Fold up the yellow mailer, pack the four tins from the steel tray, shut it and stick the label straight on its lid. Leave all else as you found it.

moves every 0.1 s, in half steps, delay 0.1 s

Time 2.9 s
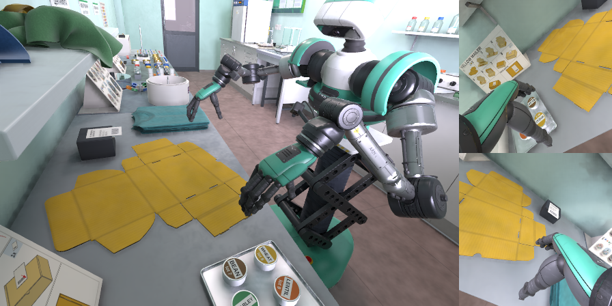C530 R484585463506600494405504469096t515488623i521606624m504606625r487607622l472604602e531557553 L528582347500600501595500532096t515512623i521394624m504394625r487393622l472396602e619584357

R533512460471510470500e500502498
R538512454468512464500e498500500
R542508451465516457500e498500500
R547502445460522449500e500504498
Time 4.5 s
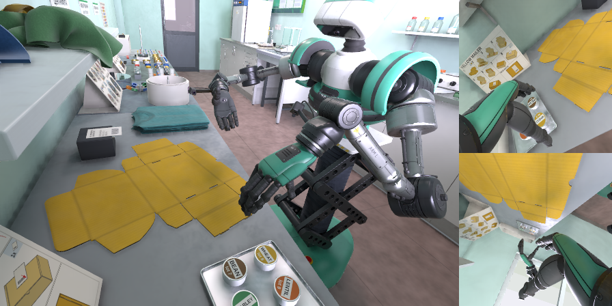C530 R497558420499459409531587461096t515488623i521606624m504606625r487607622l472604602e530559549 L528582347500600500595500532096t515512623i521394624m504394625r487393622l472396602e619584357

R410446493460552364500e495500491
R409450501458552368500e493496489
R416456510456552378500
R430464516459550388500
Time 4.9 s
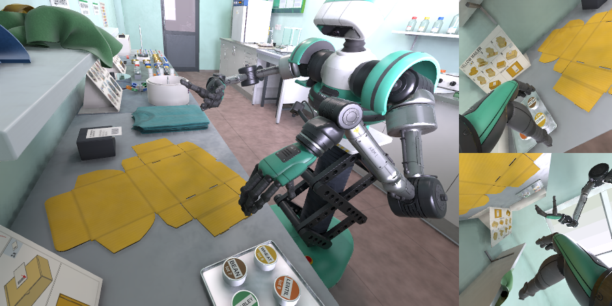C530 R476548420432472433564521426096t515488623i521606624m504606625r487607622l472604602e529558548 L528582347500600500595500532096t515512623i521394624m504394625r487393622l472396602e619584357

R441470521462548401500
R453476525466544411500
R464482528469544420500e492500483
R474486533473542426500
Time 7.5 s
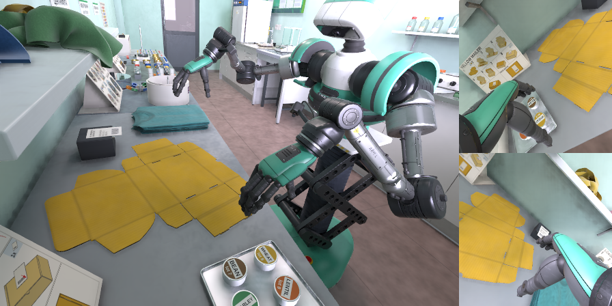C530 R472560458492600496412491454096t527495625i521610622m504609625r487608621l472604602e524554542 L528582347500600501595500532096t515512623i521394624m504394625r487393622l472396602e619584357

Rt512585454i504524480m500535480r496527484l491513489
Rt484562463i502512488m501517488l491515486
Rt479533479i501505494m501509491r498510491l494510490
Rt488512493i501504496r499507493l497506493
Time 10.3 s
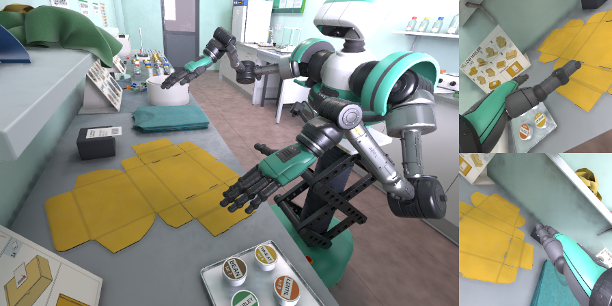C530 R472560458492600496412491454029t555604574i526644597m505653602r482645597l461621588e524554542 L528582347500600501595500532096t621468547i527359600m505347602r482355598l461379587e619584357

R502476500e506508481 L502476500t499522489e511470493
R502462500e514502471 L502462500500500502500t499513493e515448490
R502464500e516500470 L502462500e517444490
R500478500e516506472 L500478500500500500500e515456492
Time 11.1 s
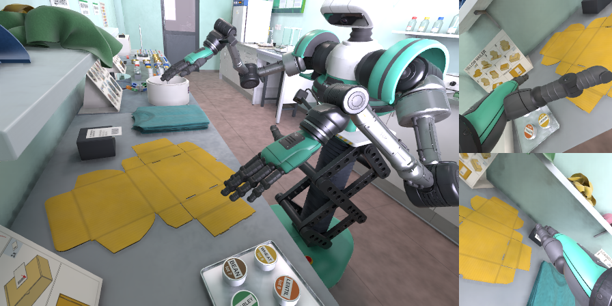C530 R472554458492600496412491454029t555604574i526644597m505653602r482645597l461621588e527556534 L529576347500600500595500532096t622499532i527359600m505347602r482355598l461379587e623573354

hold
R498508500 L501502508
R482534498 L495516522500498502500
R466562496 L492530535500496504500
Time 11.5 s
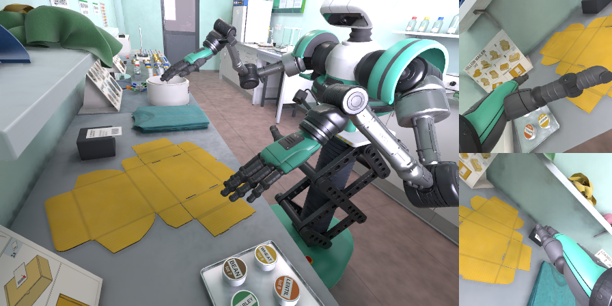C530 R472554458492600496412491454029t555604574i526644597m505653602r482645597l461621588e527557534 L528576348500600500595500532096t622499532i527359600m505347602r482355598l461379587e623573354

R458578495 L491540543498496504500
R456584495 L489542545497496506500
R455586493 L484548546497498506500
R453590490 L483552542497498506500
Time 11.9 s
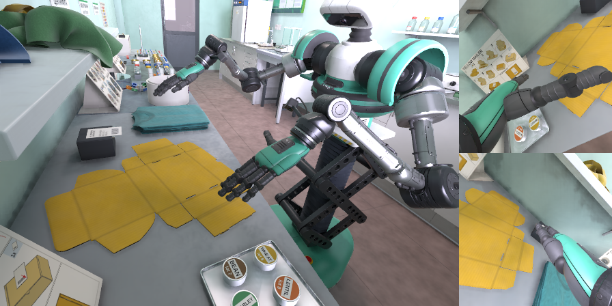C530 R464569457493600496412492454029t555604574i526644597m505653602r482645597l461621588e530561534 L526583356497600499594503535096t622499532i527359600m505347602r482355598l461379587e624577358

R449594486 L480558536498496504500
R448594484 L476562529500496504500
R448592480 L471562521500498504500
R450588478 L471560511500498504500
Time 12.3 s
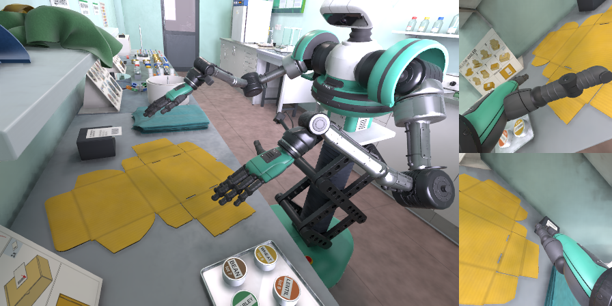C530 R454587454493600496412492454029t555604574i526644597m505653602r482645597l461621588e531566530 L522595363494600498593506537096t622499532i527359600m505347602r482355598l461379587e625582363

R451582474 L470558500
R453576472 L471554492500498502500
R457568471 L472548484
R465554474 L478538485498500502500
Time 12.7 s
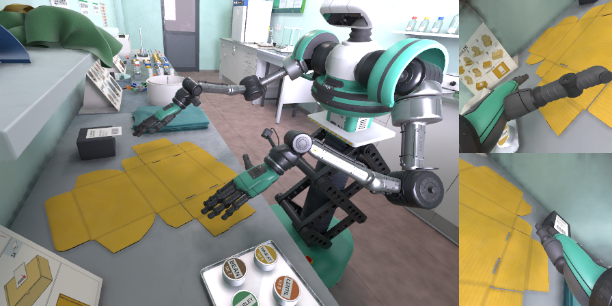C530 R444605449493600496412492454029t555604574i526644597m505653602r482645597l461621588e531567520 L516607364493600497592508538096t622499532i527358600m505347602r482355598l461379587e623585367

R482528484 L487520490
hold
hold
R500498502
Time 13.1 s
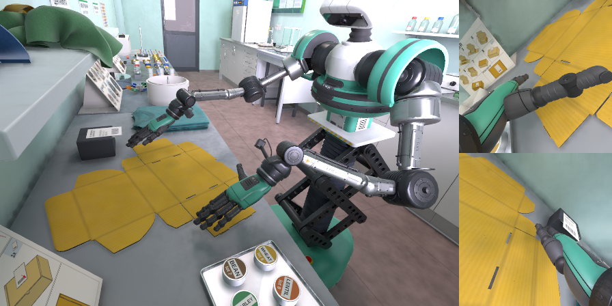C530 R439612446493600496412492454029t555604574i526644597m505653602r482645597l461621588e530566513 L512612362492600497592508538096t622499532i527358600m505347602r482355598l461379587e622585368

hold
hold
R500498498e503504492
Re513516479
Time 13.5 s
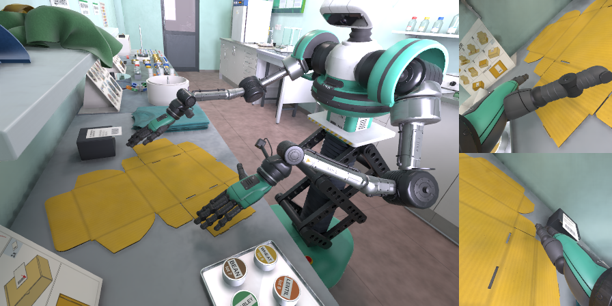C530 R439612446492600496412491454029t555604574i526644597m505653602r482645597l461621588e530566513 L513612362492600497592509538096t622499532i527358599m505347602r482355598l461379587e622585368

Re518524470
Re520526466
Re521522462
R500500500e521520460
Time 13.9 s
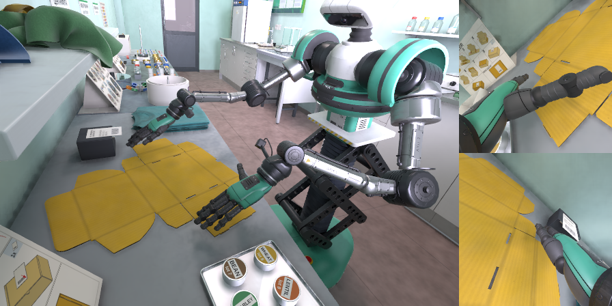C530 R439612446492600496412491454029t555604574i526644597m505653602r482645597l461621588e533570508 L513612362492600497592509538096t622499532i527358599m505347602r482355598l461379587e622585368

Re521516458
R502502500e519514460
Re513506473
hold
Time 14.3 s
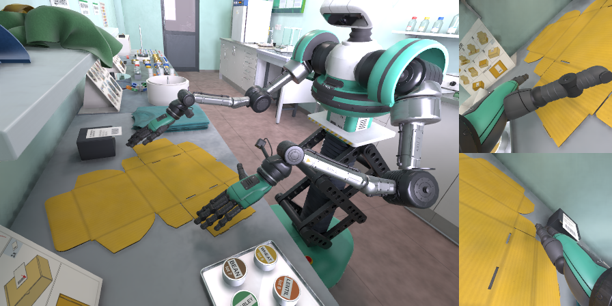C530 R439612446492600495412491454029t555604574i526644597m505653602r482645597l461621588e537574500 L513612362492600497592509538096t622499532i527358599m505347602r482355598l461379587e622585368

hold
hold
hold
R498512500 L500512500
R494532497500500498500 L498532500
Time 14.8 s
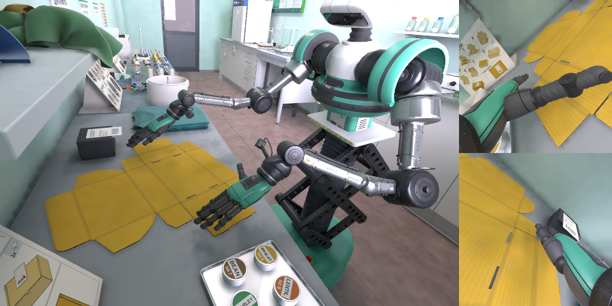C530 R439612446492600496412491454029t555604574i526644597m505653602r482645597l461621588e538574499 L513612362492600497592509538096t622499532i527358599m505347602r482355598l461379587e622585368

R492548497 L498548500
R490552497 L498550500500498500500
R494542497 L500540502
R498522498 L500522502
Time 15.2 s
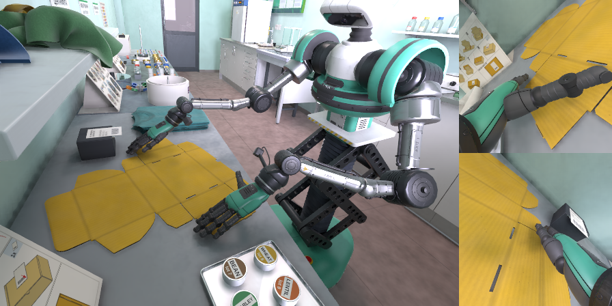C530 R438621445493600496411492454029t555604574i526644597m505654602r482645597l461621588e537572498 L512620362492600497592508538096t622499532i527358599m505347602r482355598l461379587e623587370

R506514503 L502512502
R511510509m500497503r500499501 L502510504
R516508514 L503508506
R522508521m499495506r500499502 L507506507m500503503
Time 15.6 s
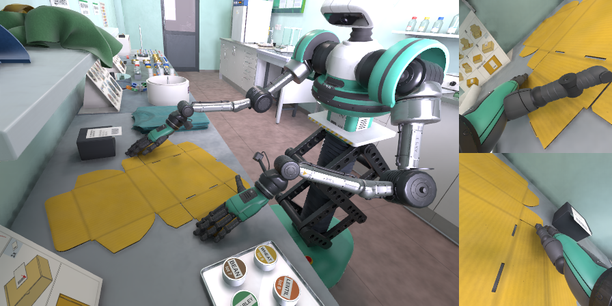C530 R438622445491599495412490454031t555604574i527644596m505657598r482645596l461621588e538573498 L512623362491599496592510539096t622499532i526357598m504344599r482355598l461379587e624587371

R526508531500496496500i500499502m499496505 L509506509
R531508544502492496500i500498502 L509506509i501500500m501503504
R534508552502490496500i500499501m499495506 L509506509r500501500
R533510556500488496500m499494507 L511506509
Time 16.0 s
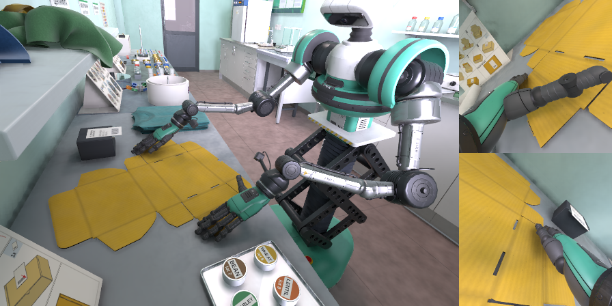C530 R442623451491599495413489451032t555604574i527645596m505657598r483646596l461621588e542579504 L513623363491599496592510539096t622499532i526356597m504344598r482354597l461379587e625588371

R535510557501486494500i500498502m499494508r500498503 L513508508i500501501
R539508557503488494500m499493508 L517508508502502496500r500499500
R546510552503492494500i500497503m499492509r499499501 L523508509502504496500m501504505
R555510547m500491510r499498502 L527508509500508496500r500501502
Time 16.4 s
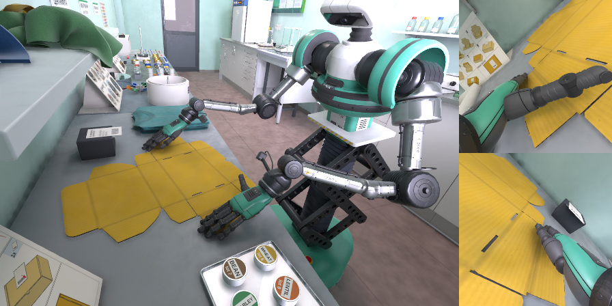C530 R449623461491599494418489444031t555604574i527644596m504657598r483646597l461621588e548585513 L515623364490599496592511539096t622499532i527356596m504343598r482354596l461379587e627588371

R562512540503502494500 L529508510500508496500m501505505
R564512536503506492500i499498503m500491510r500498502 L529508510503508494500
R564512536503508492500i499497503m500491510r500499500 L529508510503508494500
R564512536503508492500i499498502 L527508511503508494500m500504505
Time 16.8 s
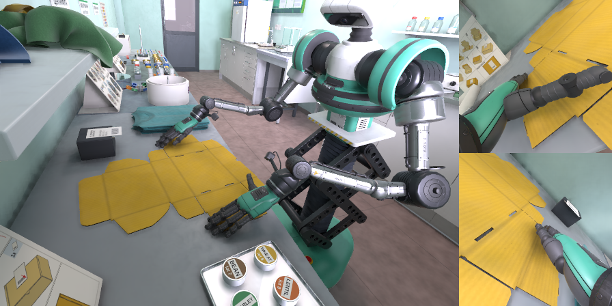C530 R460622469490599494418488444030t555604574i527643597m504655600r482644599l461621588e558591521 L520623366490599496593511534096t622499532i526356596m505344598r482354597l461379587e633587370

R564512534503508492500m500491509r500500499 L527508513500508496500r501501501
R562512534503506492500r500500499 L527510513501508494500r501501500
R562512534503506492500m501491509r500500498 L526508515503508494500i501501501
R562512534m501490510r500500498 L526508515503508494500m501504505r500499499
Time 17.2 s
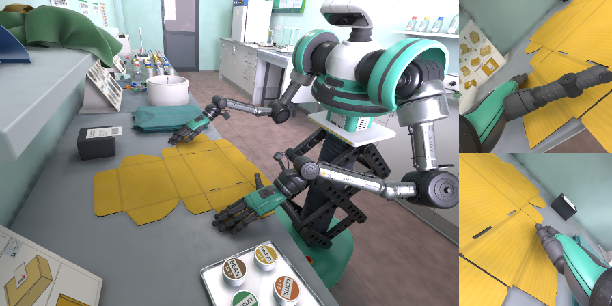C530 R471622475489599494415488448029t555604574i526642598m504654601r482644599l461621588e570595528 L525623368489599496595511529096t622499532i526356597m504344598r482355597l461379587e638585369

R557512529503506492500i500500501r500501497 L524510515
R551510526r500502496 L522510515501506494500
R544510523503504490500r499503495 L521508513501506494500r500501501
R540510521i501500500r499503494 L519508512503506494500
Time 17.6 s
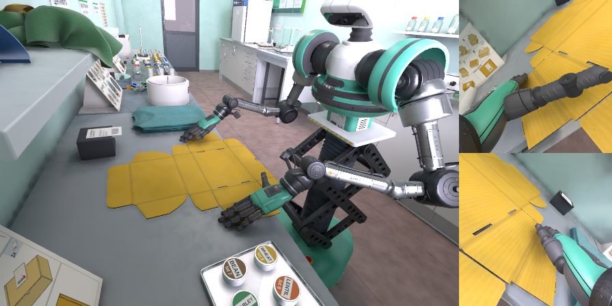C530 R482622481489599494414487451030t555604574i526643597m505654601r483644599l461621588e581596533 L529623370489599497596512525096t622499532i526356596m504344598r482354596l461379587e642584368

R538510517503504492500r499504493 L515508512503506494500
R536510516m499489511r500504492 L513510512
R529510514m499489512r500503495 L511510509501504494500i502501501m502505506
Ri500499500r500499501
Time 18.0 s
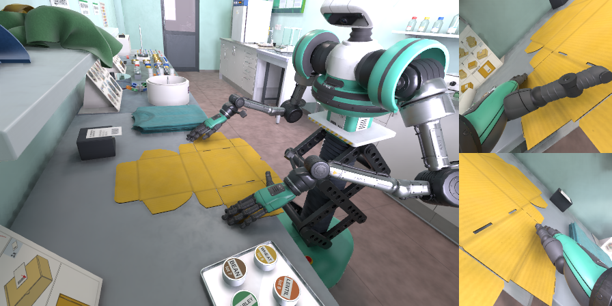C530 R488622484490599494413488453030t555604574i527644596m505655600r482648595l461621588e587596536 L531623372489599498597512523096t622499532i526356596m504344598r482354596l461379587e645583368

Ri500499500m500488512r500497505 L505508505
Ri500498502m500488512
Lr500501500
R502494500i500499501m500487513l500499500 L502494502
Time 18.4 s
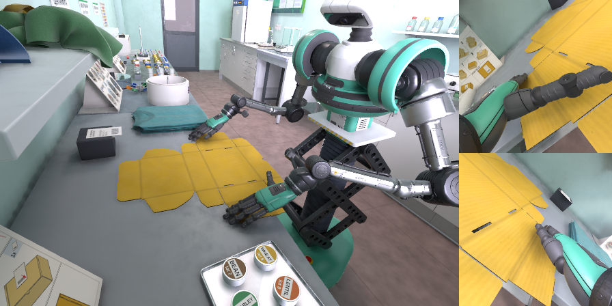C530 R490622485490599494413488453030t555604574i527643597m504655600r482646597l461621588e589596536 L532623372489599498597512522096t622499532i526356596m504344598r482354596l461379587e645583368

R496472500 L498474502
R494466497m500487512 L494466499i502501501r501500501
Ri500501499m500491508l499504495 L494474497i500498498m499500500
Rm500505496 L493488493500504498500
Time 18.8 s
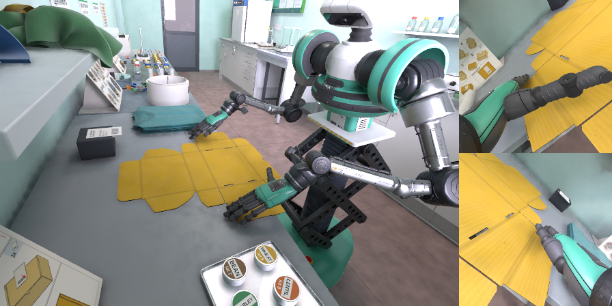C530 R489618485492600495412490453024t555604574i527642598m504644612r482645597l461618591e586596536 L532620373490600498597510522096t622499532i527359600m506348604r482355596l461379587e644582366

R502498500m500509492 L489492489500508500500r500501501
R517500480500500502500m500509492 L483494478498516500500
R542502451497498506500m500506494 L480494469496524500500
R561504427495496509500 L480494463496528502500
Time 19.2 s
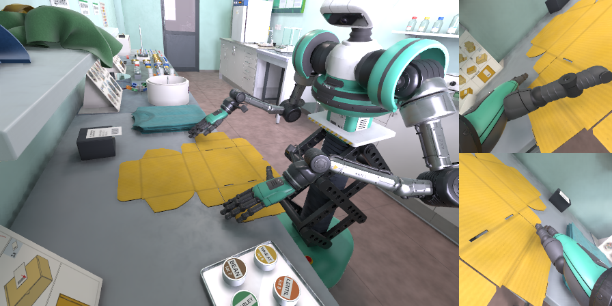C530 R490618483492600495412491453028t555604574i527643597m504651606r482645597l461620589e586596536 L529617370491600498598509516096t622499532i527357597m504347602r483355598l461379587e641580363

R568504418493494511500e552504490 L480494461496530503500
R571504416493494511500m500500499e546500500 L480496463496530503500
R571508416493494511500e545498497 L480498463496532502500
R571508416493496511500e536496498 L480496463496532502500
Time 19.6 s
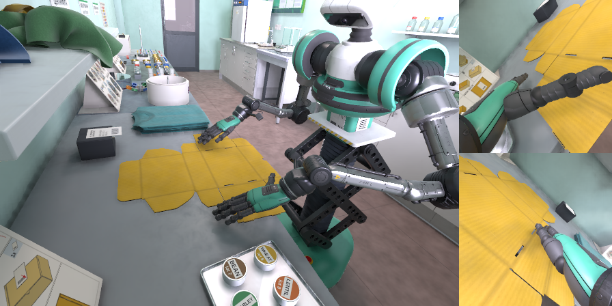C530 R503618467485598491415482451029t555604574i527643597m504653603r482645597l461620588e596597533 L525617363489599497599510494096t622499532i527357597m504347602r483355598l461379587e638574356

R571508414493496511500m500499500e533496496 L480498463496530502500
R571508414493494511500m500499500e525498497 L478498465496530503500
R571510414493494511500m500504495e515498496 L478498465496530503500
R571512416493494511500e509500495 L476498467496532503500
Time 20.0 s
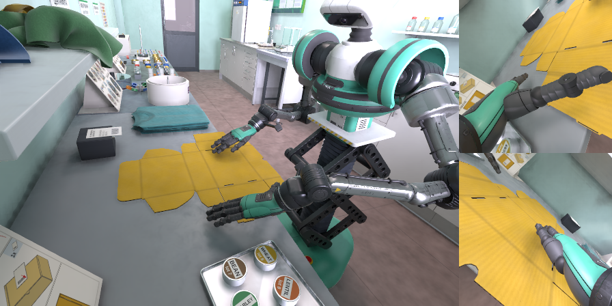C530 R517619450477596485418473449026t555604574i527643597m504648609r482645597l461620588e603596532 L521616355487599496595511472096t622499532i527357597m504347602r483355598l461379587e633570352

R568512418493494511500e499502494 L475498471496532502500
R559516429493494509500e489504495 L475500473496530502500
R545516445495496507500m500499500e493502493 L473500477496528503500
R528514467m500503496e501502492 L468500478498528504500
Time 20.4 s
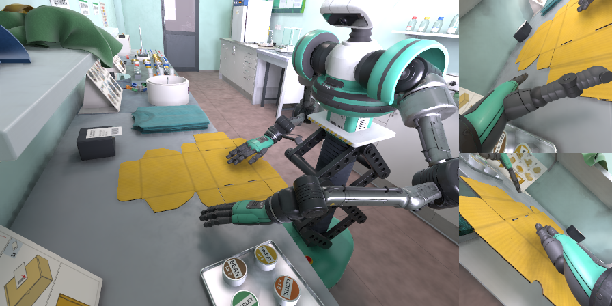C530 R531622433470593480423464448028t555604574i527643597m504650606r482645597l461620588e603597531 L516616349485599496587512452096t622499532i527357597m504347602r483355598l461379587e625569351

R514512486e505500495 L464502484498528504500
R502518498 L463506486498528504500
R498528502 L461508487495526505500
R500536502 L461514487495524505500
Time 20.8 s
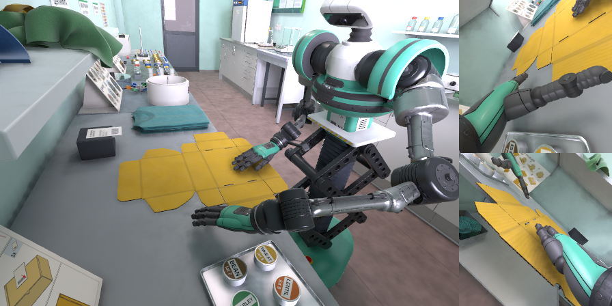C530 R534625429469593479424462448027t555604574i527643597m504650606r482645597l461621588e604597529 L508616345481598498575513435096t622499532i527357597m504347602r483355598l461379587e612570353

R502536500 L459516489497524506500
R496536500497500508500m500500499e501500506 L469514492498518504500
R488536499494500519500m500496504l499501498e497500510
R484536498491500527500i500499502m501498501r501498502l500501498e493500509
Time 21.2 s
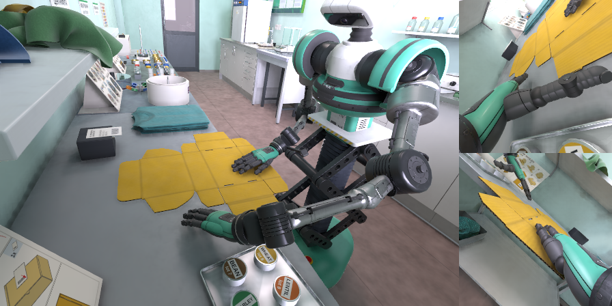C530 R534629428465590476425457449031t555604574i527645595m504655600r482646596l460622586e605596530 L501619343477597500563514423096t622499532i527357597m504347602r483355598l461379587e599567357

R482536496490500529500t499499502i500499502m500496503e487502505 L498500498500500500500
R486532496495500522500i500498503m500496503r501499500l499501497e486502500 L488502513500504500500
Rt499499503i500498502m501499499r501499501l499501497 L473504537498508500500
R496522502504500498500t501498503i500498502m501499499l499501497 L463504558496512500500
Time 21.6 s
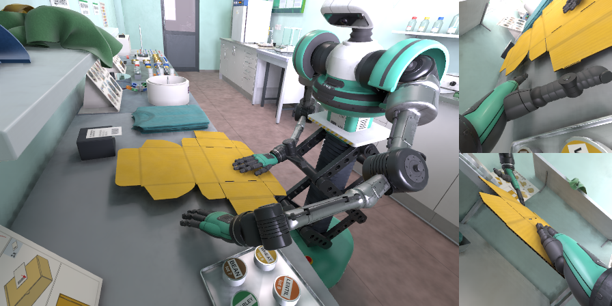C530 R530632427446578469437438453029t554605573i527645596m504654602r482645597l460622586e604596532 L500619344477597500562514422096t622499532i527357597m504347602r483355598l461379587e597567357

Rt500498504m501499498r500498502l500501497 L458504567496516500500
Rt500498504i501497503m502497501r500498502l501498501 L455502569496518500500
Rm502499498l500499498 L455498571496518500500
Rt500498504i501496504m501502496l500500498 L458496567498518502500
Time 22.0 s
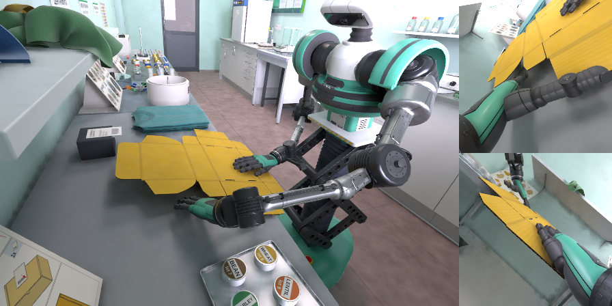C530 R530632427445577468438437454030t555605573i526645595m504655599r482646595l460623584e603596532 L492620356477597499553512416096t622499532i527357597m504347602r483355598l461379587e590567362

Rt502497504i501496505m501499500 L460496564498518502500
Ri501496505m501498502 L470496545498514500500
Rm500498505r501495506l500500502 L485498522
Rt503497503i501495507r501495507l500499503
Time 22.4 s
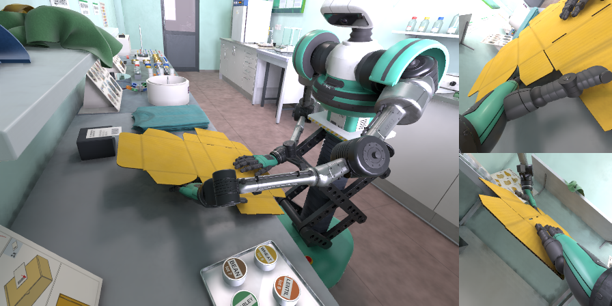C530 R530632427445577468438436454031t556604574i526646594m505655597r482647594l460623582e603596532 L485619369477597500543510410096t622499532i527357597m504347602r483355598l461379587e582565368

R498518502i501494507m499497505l500498504 L498500500
Rt503497504i501495506m499496505l500499501
R498518502507500489500m499498503r500496504l500499501
R502518504512500481500i501495506m499498503r500497504l500499502
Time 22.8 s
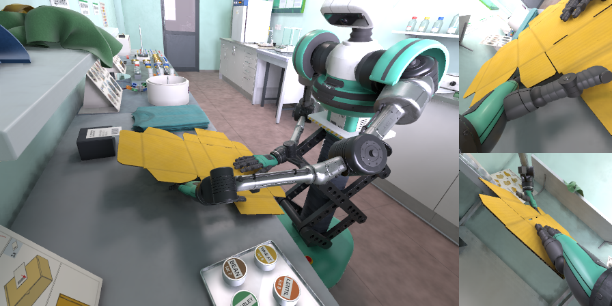C530 R530632427444577468438436454031t556604575i527645595m505655599r482646596l460623585e603596532 L484619370477597500542510410096t622499532i527357597m504347602r483355598l461379587e581565369

R505516507517500472500t503497503m499497504r500496505
R507516509520500466500t503497502i502495506m499495506r501494507l501499502
R507518509523500462500t502498502r501493508l500500501
R507520507523500460500m499494508l500500499
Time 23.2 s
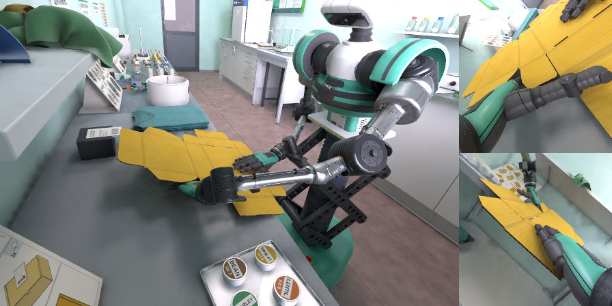C530 R532631428453584471432445451033t556603576i527646594m505657598r482648595l460624585e604596532 L485619370477597500542510410096t622499532i527357597m504347603r483355598l461379587e581565369

R509524507523500460500t502499501i501493507m499493509r500492508l500499501
R509526507523500458500m498493509l500498502
R507530507523500462500t502498501i501492508r500491510l500499501
R505536507i501491509m498492510r500492509l500499501
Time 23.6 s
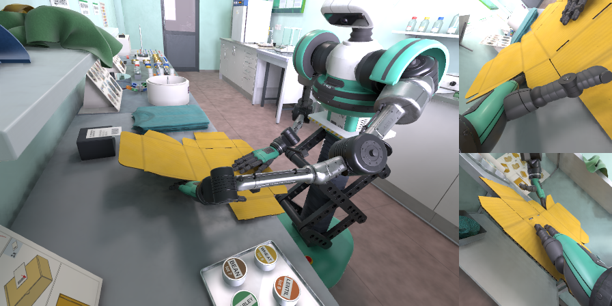C530 R534629429468592478424461448034t556603575i527647593m505658597r483648593l460623585e600597531 L484619370477597500542510410096t622499532i527357597m504348603r483355598l461379587e581565369

R503540504515500478500t501499501i501489511m499491510
Ri501488512r500491510l500499500
R502540504i501487513m499490511
R503538506i501487514m499489512r501490510l500500499
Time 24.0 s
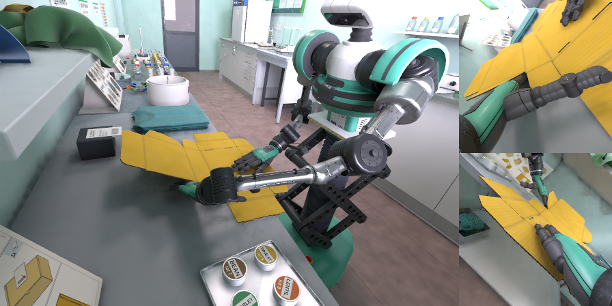C530 R535628429471594480423465447033t556603575i527646593m504657597r482648594l460623585e599597531 L484619369477597500542510410096t622499532i527357598m504348604r483355598l461379587e581565369

R503538506t501499500i501486514m499488512r501490511l500500499 Li500499499
Rm499488513l500500499
Rt501500500i501487514m499488512l500500498
Ri501487514m499486514r501489511l500501497
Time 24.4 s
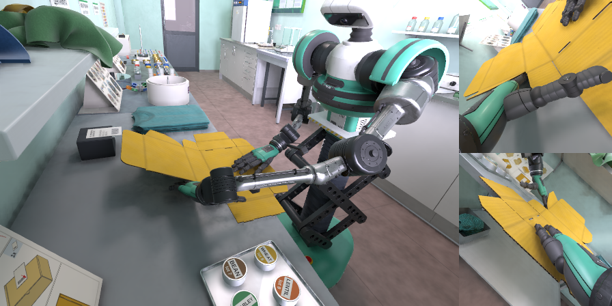C530 R535628429472594480423465447033t556603575i527645594m504656598r482647595l460622586e599597531 L484619369477597500542510410096t622499532i527357598m504348603r483355598l461379587e581565369

Ri502488512m499488512r501489512l500502496
Ri502487514m499485515r501488512l500503495 L496488500504502500500m500499499
R503540506t500500499i502486514m499485516r501488512l500503494 L496468498506510503500i499499499
R503538506m499484516r501487513l499504493 L496456498508512503500i500499499m500499499
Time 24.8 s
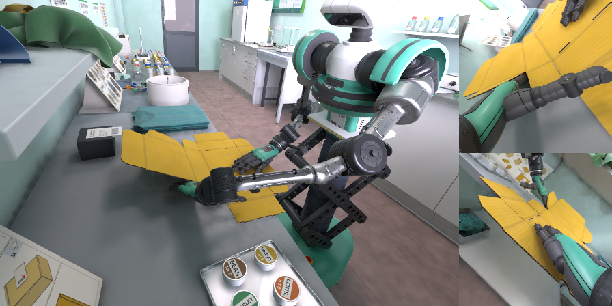C530 R535628429471594480423465447032t557603575i527645594m504656598r482647595l460623585e599597531 L484619370477597500542510410096t622499532i527357598m504348603r483355598l461379587e581565368

Rt499501499i502487513m499486514l499502497 L500462500506508501500
Ri502487513m499485515l500500499 L509470505
Ri502486513 L527468511
Rm499484515r501487513 L544466517
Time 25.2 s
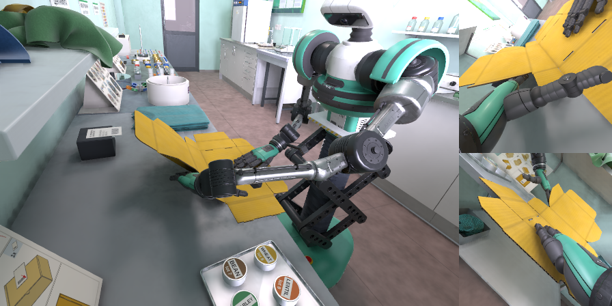C530 R535628429471594480423465447031t556604574i527644596m504655600r482646596l460624584e599597531 L485611370475597505536514408096t622499532i527358600m504347602r483355598l461379587e581563367

R505538507m500484516l500501499 L556472521e569526464
Ri502486513m500484516r502487513 L560484523
Ri502486513m500484516l499501498 L563498526
Rm500483516l499501498 L561514526500502500500
